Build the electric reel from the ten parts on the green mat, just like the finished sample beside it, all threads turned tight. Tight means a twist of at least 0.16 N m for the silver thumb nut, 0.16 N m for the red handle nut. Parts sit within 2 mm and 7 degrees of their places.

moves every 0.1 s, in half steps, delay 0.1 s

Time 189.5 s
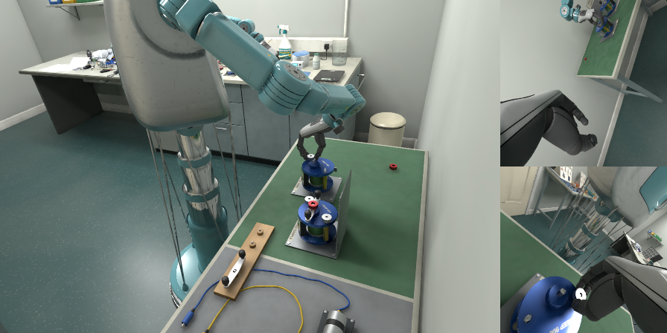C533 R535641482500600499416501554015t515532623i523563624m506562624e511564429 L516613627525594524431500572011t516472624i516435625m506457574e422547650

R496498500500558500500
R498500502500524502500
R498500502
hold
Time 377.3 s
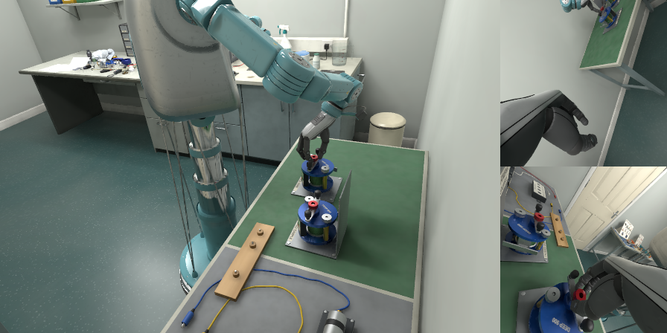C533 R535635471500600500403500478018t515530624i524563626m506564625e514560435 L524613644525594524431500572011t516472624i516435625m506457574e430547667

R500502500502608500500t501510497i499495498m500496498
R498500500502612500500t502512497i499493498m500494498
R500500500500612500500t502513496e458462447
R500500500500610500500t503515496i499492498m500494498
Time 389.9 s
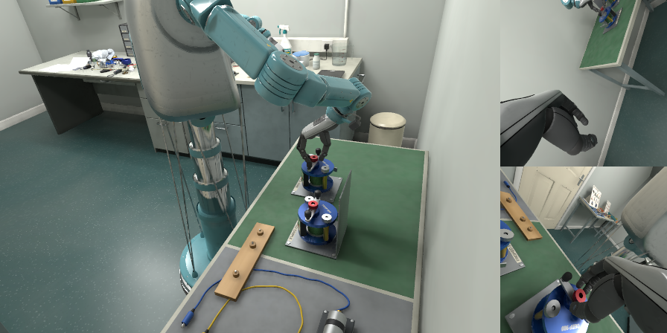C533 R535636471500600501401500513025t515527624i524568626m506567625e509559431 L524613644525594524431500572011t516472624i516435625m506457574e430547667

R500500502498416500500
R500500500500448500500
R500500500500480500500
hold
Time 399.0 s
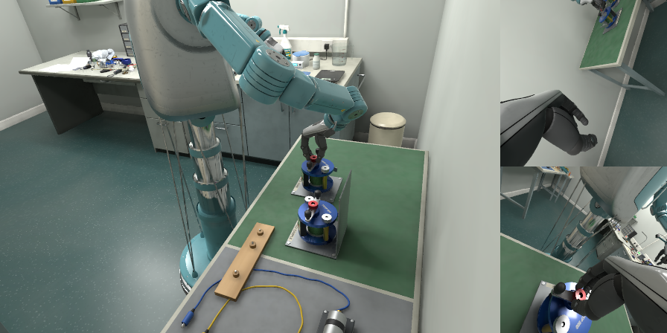C533 R535636471500600500443500582016t515531624i524562625m507562625e501554422 L524613644525594524431500572011t516472624i516435625m506457574e430547667

R500500500502566500500
hold
hold
hold
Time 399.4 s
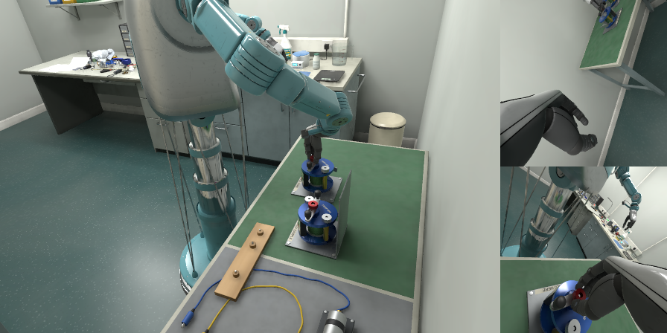C533 R535636471500600500479500598015t515531624i524562625m507562625e496546416 L524613644525594524431500572011t516472624i516435625m506457574e430547667

R500500500500496498500t501508498i499496499m500496499
R500498500500486498500t499500500i500499500m500501500
R500498500500456500500t500499500i500501500
R500500500500426500500t500499500i500501500m500502500
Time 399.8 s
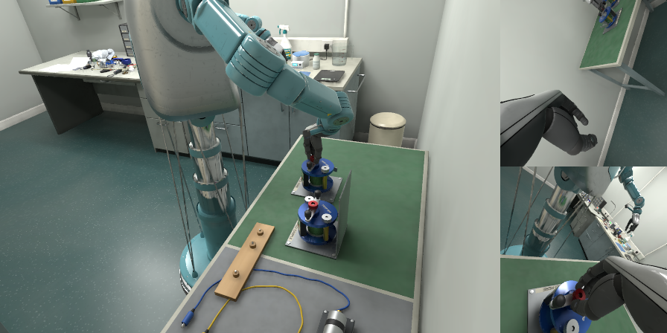C533 R535636471501600501471500596018t515530624i524563626m507563625e496547416 L524613644525594524431500572011t516472624i516435625m506457574e430547667

R500500500500412500500t500498500i500502500m500502500
R500500500498408500500t500498500i500503500m500503500e543538545
R500500500498408500500t500497500
R500500500498408500500t500498500i500503500m500502500
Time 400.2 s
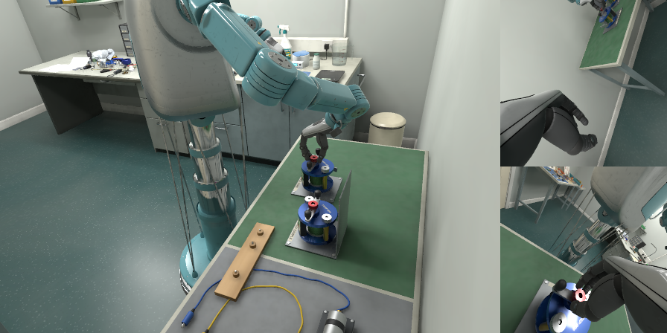C533 R535636471501600501420500560023t515528624i524566626m507566625e503556424 L524613644525594524431500572011t516472624i516435625m506457574e430547667

R500500502498408500500
R500500502498408500500
R500500500498408500500t500499500
R500500500498414500500
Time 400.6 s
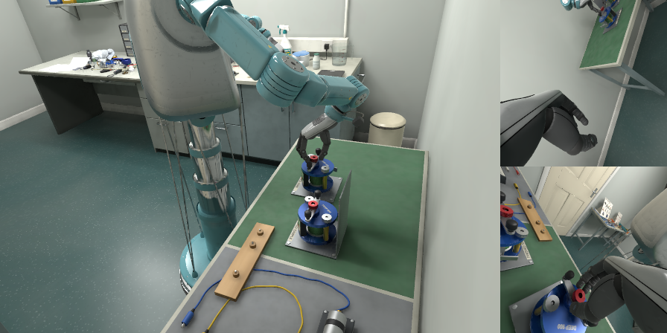C533 R535636471500600501400500496026t515527624i524568626m507567625e510561433 L524613644525594524431500572011t516472624i516435625m506457574e430547667

R500500500500446500500
hold
R500500500500498500500
R500500500
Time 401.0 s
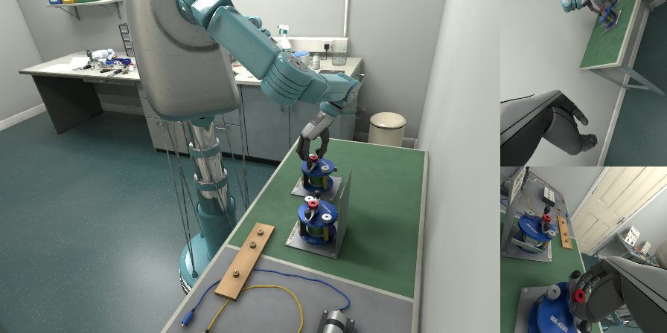C533 R535636471500600501407500464027t515526624i524568626m507567625e513562436 L524613644525594524431500572011t516472624i516435625m506457574e430547667

Rt500502500i500495499m500497500
Rt500505500i500493499m500495500
R500500500500502500500i500494500m500495500
R500502500500504500500t500504500m500496500
R500502500500506500500t500502499i500499499m500498499
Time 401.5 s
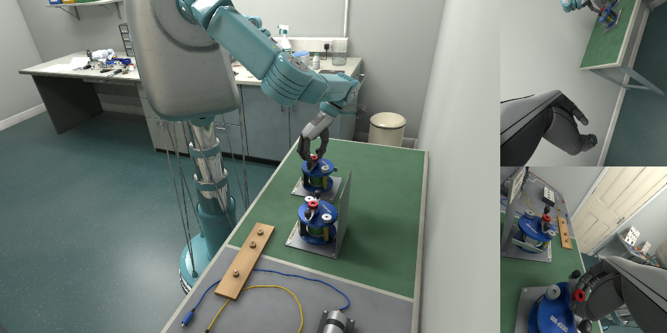C533 R535636471500600501407500464019t515529624i524563625m507564626e513562436 L524613644525594524431500572011t516472624i516435625m506457574e430547667

R500502500500510500500t501508498i499496498m499496498
R500502500500522500500t502514496i499494498m499493497
R500500500500556500500t502516495i498493498m499492497
R500500500500590500500i498492498m500492497
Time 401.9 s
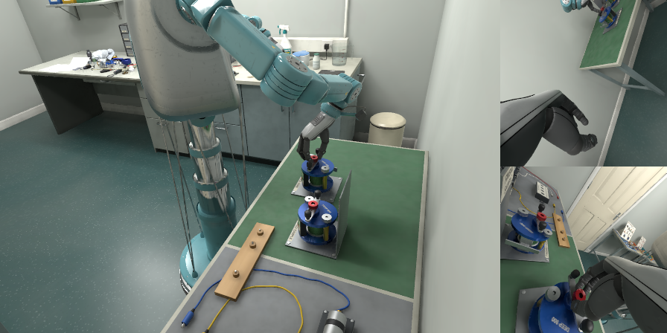C533 R535636471500600500404500473016t515531624i524562625m506562625e512562436 L524613644525594524431500572011t516472624i516435625m506457574e430547667

R500500500500608500500
R498500500502612500500e463474450
R500500500502610500500
R500500500500610500500
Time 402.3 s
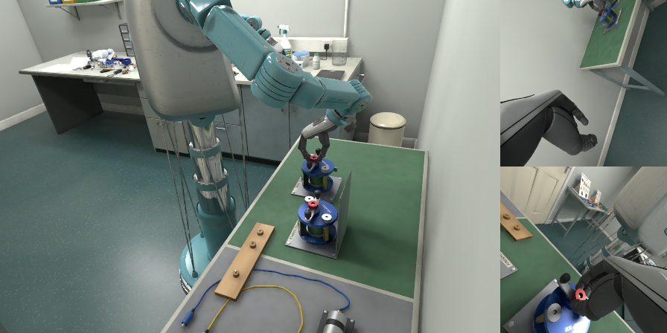C533 R535636471501600500410500544015t515531624i523561625m506562625e506559428 L524613644525594524431500572011t516472624i516435625m506457574e430547667

R500500500500610500500
R500500500502604500500
R500500500502566500500
hold
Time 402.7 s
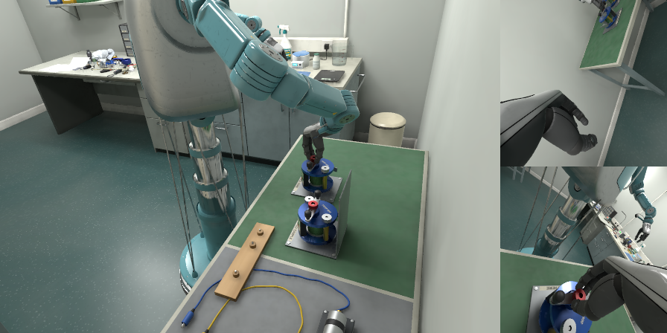C533 R535636471500600500469500595015t515531624i523561625m506562625e496549417 L524613644525594524431500572011t516472624i516435625m506457574e430547667

hold
hold
R500500500500496500500t500508498i499496499m500496499
R502500500500488500500t499500500i500499500m500499500
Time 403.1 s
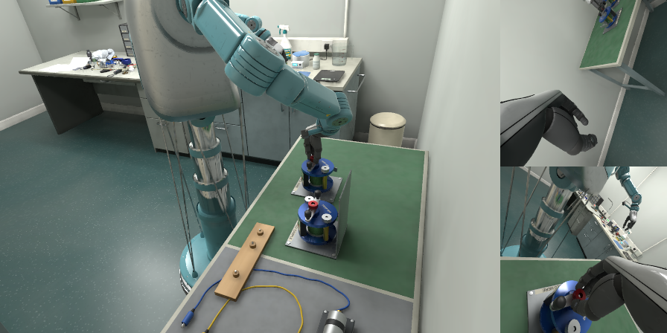C533 R535636471500600500479500598015t515531624i523562625m506562625e495547416 L524613644525594524431500572011t516472624i516435625m506457574e430547667

R500500500500456498500t500499500i500501500m500501500
R500500500500426498500t500499500i500502500m500502500
R500500500498412500500t500498500i500502500m500502500
R502500500498408500500t500498500i500503500m500503500e545538547
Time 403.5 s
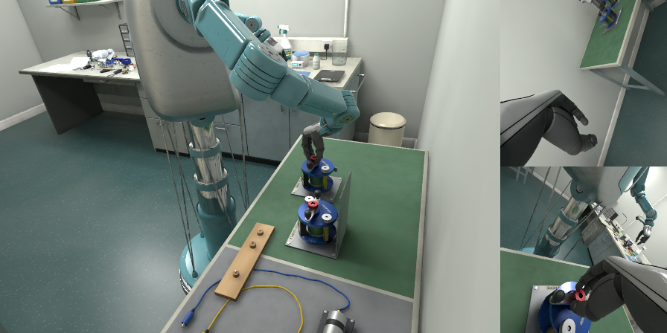C533 R535636471501600501451499587019t515529624i524563626m507564626e498552419 L524613644525594524431500572011t516472624i516435625m506457574e430547667

R500500500498406500500t500497500
R500498500498408500500t500499500i500503500m500503500
R500500500498408500500t500499500
R500500500498408500500
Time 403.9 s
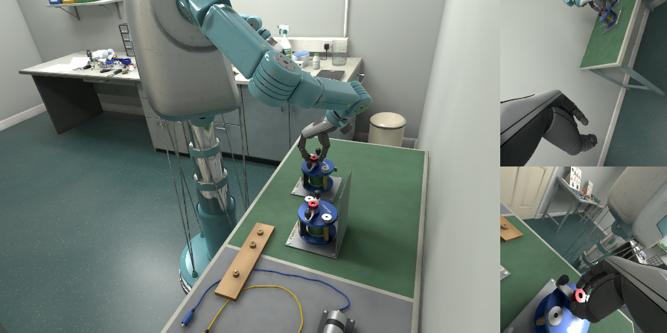C533 R535636471501600501407500538025t515527624i524566626m507567626e507559429 L524613644525594524431500572011t516472624i516435625m506457574e430547667

R500500502498408500500
R500500502498414500500
R500500500500446500500
hold
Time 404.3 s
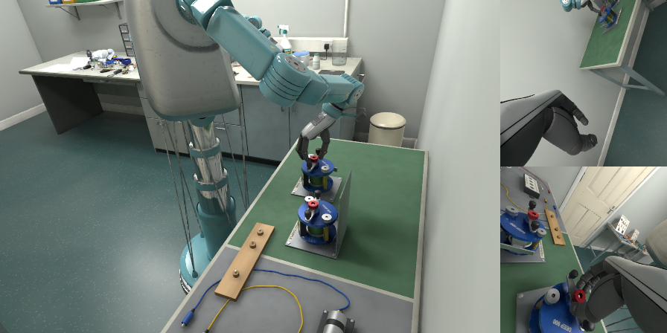C533 R535636471501600500404501472026t515527624i524568626m507568626e512562436 L524613644525594524431500572011t516472624i516435625m506457574e430547667

hold
hold
Rt500502501i500496500m500497500
Rt500504501i500494500m500494500
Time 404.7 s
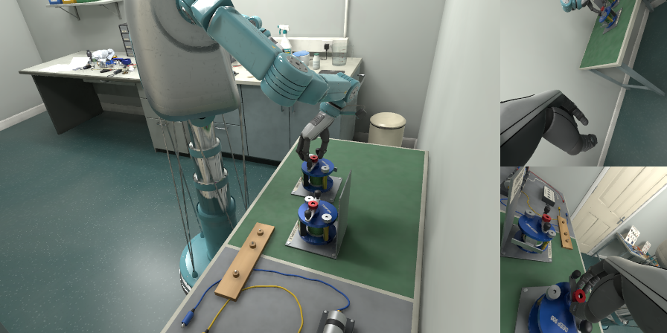C533 R535636471500600501407501464026t515527624i524568626m507568626e512562436 L524613644525594524431500572011t516472624i516435625m506457574e430547667

R500502500500502500500t500505500i500494500
R500502500500506500500t500502499i500498499m500499499
R500502500500512500500t501508497i500496498m500497498
R500500500500522500500t501514496i499494498m499494497
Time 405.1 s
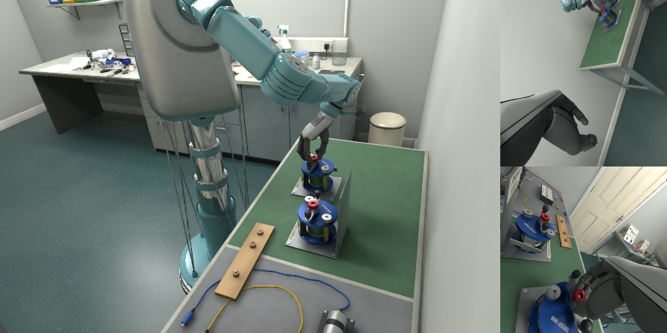C533 R535636471501600501406501467019t515529624i524563625m507564625e512562436 L524613644525594524431500572011t516472624i516435625m506457574e430547667

R500500500500556500500t502517495i499492498m499492497
R498500500500590500500
R498500500500608502500
R498500500502610502500
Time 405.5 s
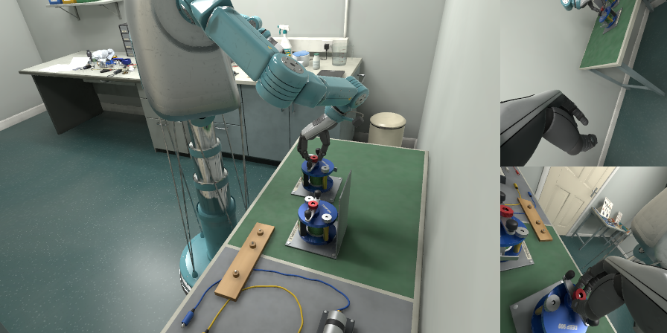C533 R535636471501600500401501515015t515531624i524561625m506562625e510561433 L524613644525594524431500572011t516472624i516435625m506457574e430547667

R500500500502610500500e456464445
R500500502500612500500
R500500502500612500500
R500500500502604500500
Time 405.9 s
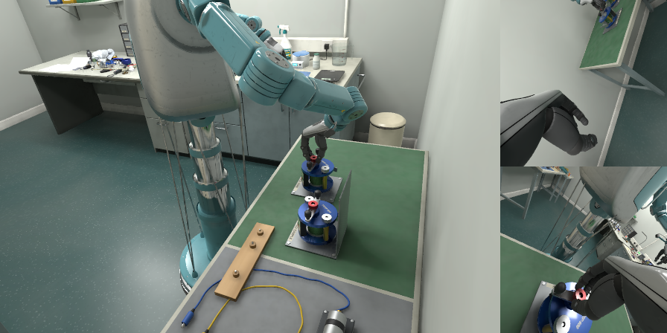C533 R535636471500600500443500582015t515532624i524561625m506562625e501555422 L524613644525594524431500572011t516472624i516435625m506457574e430547667

R500500500502564498500
R502500500500524498500
hold
hold
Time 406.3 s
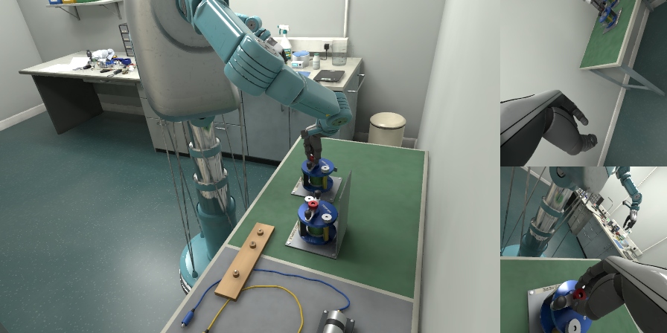C533 R535636471500600500480500598015t515532624i524562625m506562625e495547416 L524613644525594524431500572011t516472624i516435625m506457574e430547667

R500498502500494500500t501511497i498494498m500495498
R500498502500486500500t500504499i499498499m500498499
R502500500500456500500t500499500i500501500m500501500
R502500500500426500500t500499500i501501500
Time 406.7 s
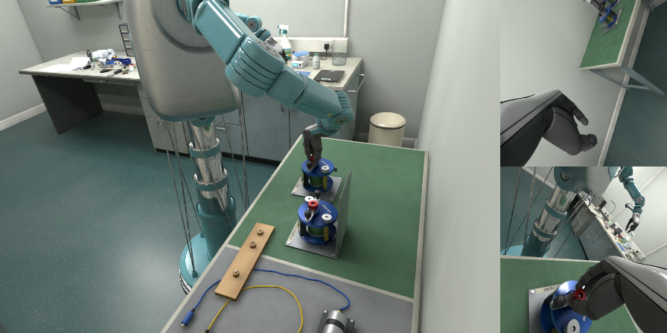C533 R535636471500600500472500596017t515531624i524562625m506563625e496548416 L524613644525594524431500572011t516472624i516435625m506457574e430547667

R500498500500410500500t500498500i500502500m500502500
R500500500500408500500t500498500i500502500m500503500
R500500500498408500500t500497500i500503500m500503500
R500500500498406500500t500498500i500503500
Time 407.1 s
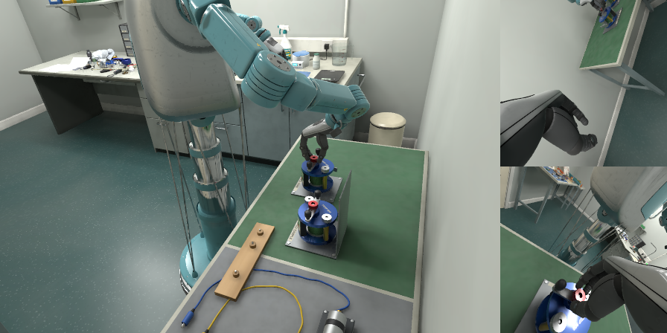C533 R535636471501600501420500560022t515528624i524565625m506565625e502557424 L524613644525594524431500572011t516472624i516435625m506457574e430547667

R500500500498406500500e540516541
R500500500498406500500t500499500m500501500
R500500500498408500500m501501500
R500500500500414500500i499500500
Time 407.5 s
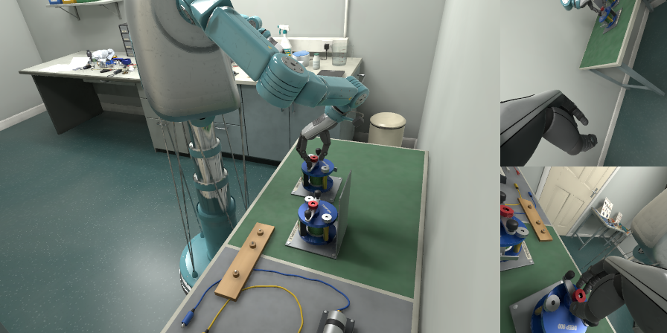C533 R535636471501600501400501496026t515527624i524567625m506567625e510561433 L524613644525594524431500572011t516472624i516435625m506457574e430547667

R500500500500446500500
hold
R498500500498498500500
hold
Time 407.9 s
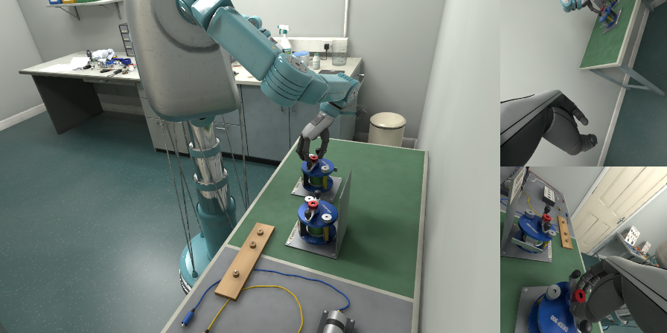C533 R535636471500600501407501464026t515526624i524567625m507568625e512562436 L524613644525594524431500572011t516472624i516435625m506457574e430547667

hold
Rt500502500i500497500m500498500
R500500500500502500500t500505500i500495500m500496500
R500502500500504500500i500495500
R500502500500506500500t500504500i500495500m500496500
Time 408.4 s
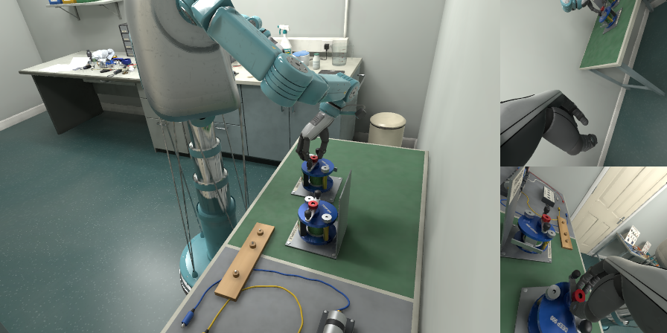C533 R535636471500600500407500464022t515528624i524565625m507566625e512562436 L524613644525594524431500572011t516472624i516435625m506457574e430547667

R500502500500510500500t500502500i500499500m499500500
R500500498500522500500t501508498i499497499m500498499
R500502498500556500500t501514496i499494498m500495498
R498502500502590500500t502516494i499493497m500494497
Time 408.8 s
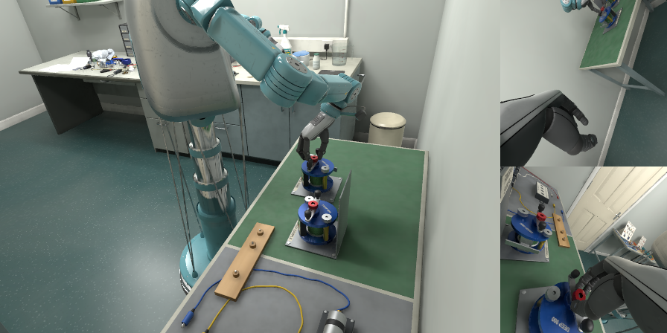C533 R535636471501600500404501473018t515530624i524562626m506564625e512562436 L524613644525594524431500572011t516472624i516435625m506457574e430547667

R498500500502608500500t503516495i499491497m499492497
R498500500502612502500
R500500500502612502500m500493498
R500500500500610500500t503516495m500494498
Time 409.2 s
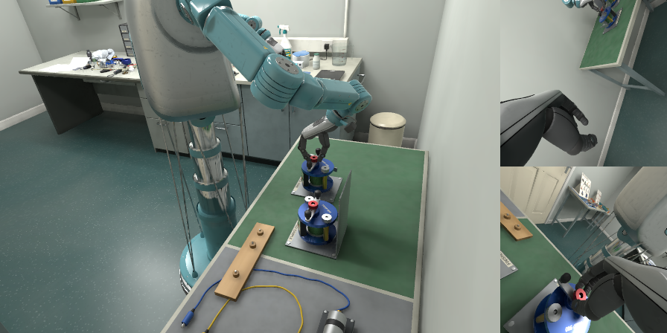C533 R535636471500600500410500544015t514531624i524561625m506562624e505560428 L524613644525594524431500572011t516472624i516435625m506457574e430547667

R500500500500610500500e454442444
R500500500502604500500
R500500500502566500500
R500500500500524498500
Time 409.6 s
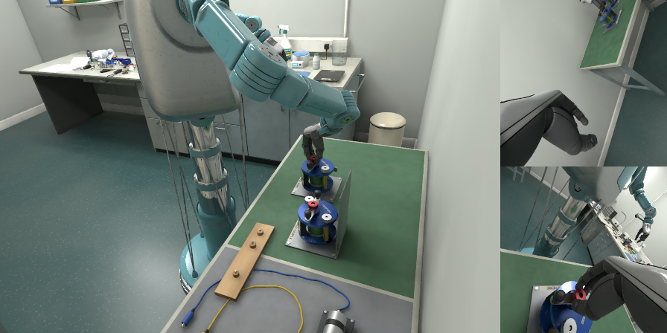C533 R535636471500600500469500595015t515532624i524561625m506562624e496549417 L524613644525594524431500572011t516472624i516435625m506457574e430547667

R502500500500504498500
hold
Rt502512497i499494498m500495498
R500498500500496500500t500504499i500498499m500498499
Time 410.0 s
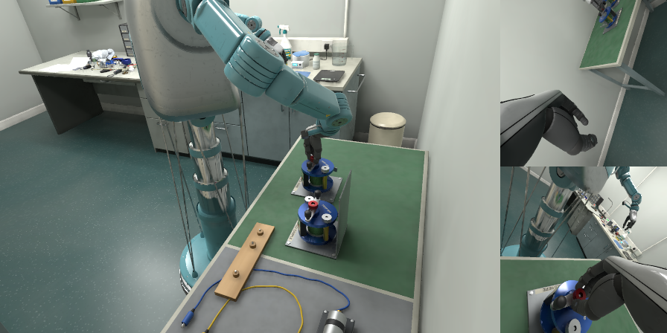C533 R535636471500600500479500598015t515532624i524562625m506562625e495547416 L524613644525594524431500572011t516472624i516435625m506457574e430547667

R500498500500486500500t500499500i500501500m500501500
R500500502500456500500t500499500i500501500m500501500
R500500502500426500500t500498500i500501500m500502500
R500500500500412500500t500498500i500502500m500502500
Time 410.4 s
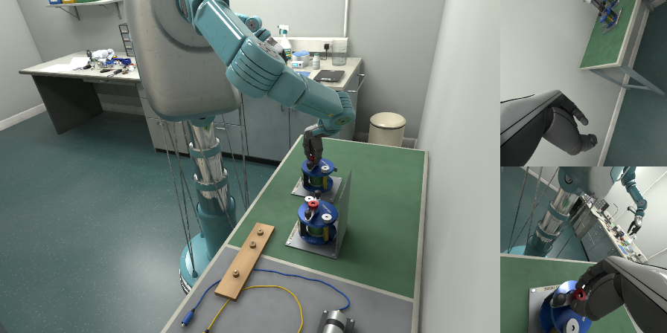C533 R535636471500600501465500594019t515530624i524563625m506564625e496550417 L524613644525594524431500572011t516472624i516435625m506457574e430547667

R500500500498408500500t500498500m500502500
R500500500498406500500i500502500
R500500500498406500500i499502500m500501500
R500498500498408500500t500499500i499502500m500502500
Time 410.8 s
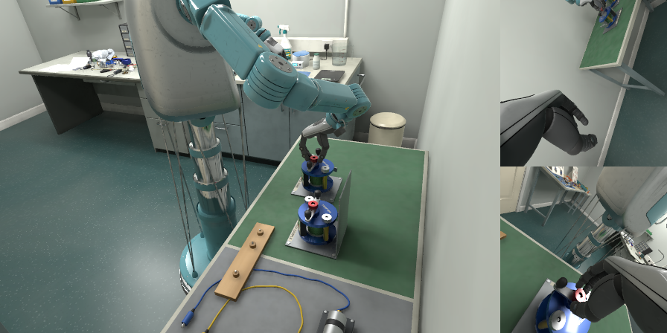C533 R535636471501600501415500553023t515528624i524565625m506566625e504559427 L524613644525594524431500572011t516472624i516435625m506457574e430547667

R500498500498408500500t500498500
R500500502500408500500i500501500
R500500502500414500500
R500500502498446500500
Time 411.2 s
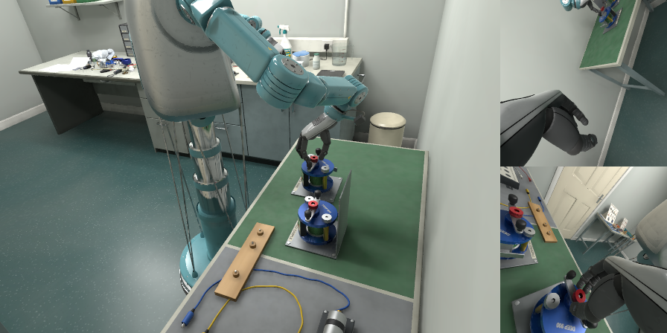C533 R535636471500600501401501487026t515526624i524567625m506568625e510563434 L524613644525594524431500572011t516472624i516435625m506457574e430547667

R498500500498480500500
hold
hold
hold
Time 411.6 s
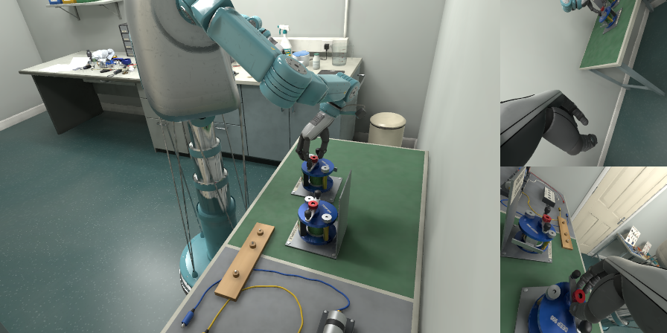C533 R535636471500600500407501464027t515526624i524568625m506568625e512563436 L524613644525594524431500572011t516472624i516435625m506457574e430547667

hold
Rt500504500i500495500m500496500
R500502500500502500500
R500502500500504500500t500504500i500495500m500496500
R500502500500506500500t500504500i500496500m500496500
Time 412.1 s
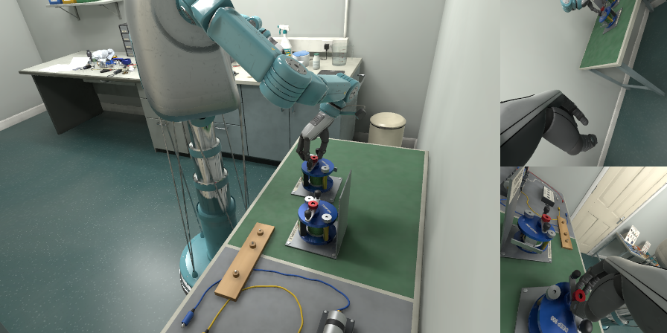C533 R535636471500600500406500465020t515529624i524563625m506564625e512563436 L524613644525594524431500572011t516472624i516435625m506457574e430547667

R500500500500510500500t500502500i500499500m500499500
R500500500500522500500t501507498i499497499m500498499
R500502500500556500500t501513496i499495498m500496498e492492485
R500502500502590500500t502513496i499494498m500495498
